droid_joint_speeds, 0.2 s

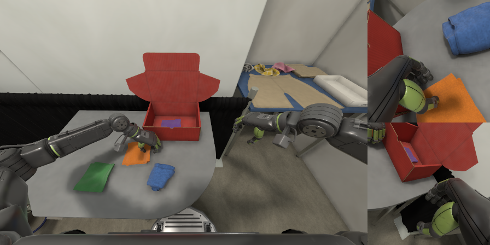R joints 41 80 -38 134 74 -57 18, 388 -238 963, 8 5 -100, 81 57 9, 50, tips 15 14 125, 21 79 125, 4 79 125, -13 80 122, -28 81 110. L joints 58 53 -75 103 88 -60 -41, 414 174 798, -3 13 -99, -10 99 13, 35, tips 15 -22 124, 21 -71 125, 4 -72 125, -13 -73 122, -28 -75 109. Torso joints 393. Base. Head 0 48. Camera 100 -1 1361, 67 0 -74, 0 -100 0

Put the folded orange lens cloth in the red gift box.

[0.00, 0.00, 0.00, 0.00, 0.00, 0.00, 0.00, 0.49, 0.000, 0.000, 0.000, 0.000, 0.000, 0.000, 0.000, 0.000, 0.000, 0.000, 0.000, 0.000, 0.000, 0.000, 0.000, -0.08, 0.08, 0.07, 0.01, 0.13, 0.13, -0.16, 0.62, 0.000, 0.000, 0.000, -0.005, -0.004, -0.003, 0.000, 0.000, 0.000, 0.000, 0.000, 0.000, 0.000, 0.000, 0.000, 0.000, 0.000, 0.000, 0.00, 0.00, 0.00]
